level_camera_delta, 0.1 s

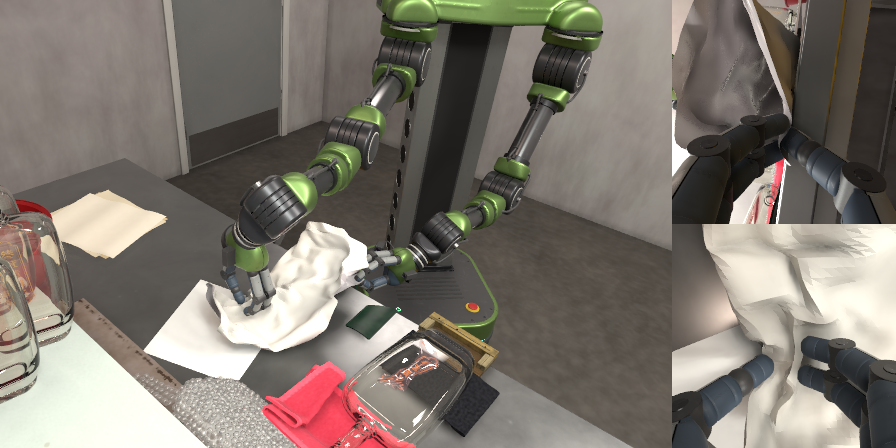R -121 622 671, -1 100 -7, 78 -4 -62, 18, tips 0 -16 143, 12 21 146, -12 17 145. L 94 644 792, -83 -15 -54, -13 99 -8, 0, tips 0 6 147, 12 -5 148, -12 -4 148. Camera 1403, 4 55 84, 100 -7 0

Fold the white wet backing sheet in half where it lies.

R496502503500500500482t500509496i500489497m500493499 L500500500t500484492i500512494m500513493
